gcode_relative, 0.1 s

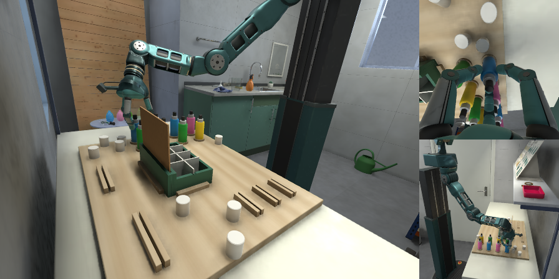R 598 30 950, 0 0 -100, -33 -95 0, 31, tips 0 -23 153, 21 12 153, -21 12 153. Base. Camera 536 728 1158, -27 -89 -35, -96 27 8

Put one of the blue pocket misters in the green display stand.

G91 G1 X-0.1 Y0.1 Z10.0 A0.0 B0.0 C0.0 S15.0
M100 (thumb) 0.0 4.2 -2.7
M100 (index) -6.0 -3.3 -3.7
M100 (middle) 5.8 -3.7 -3.7
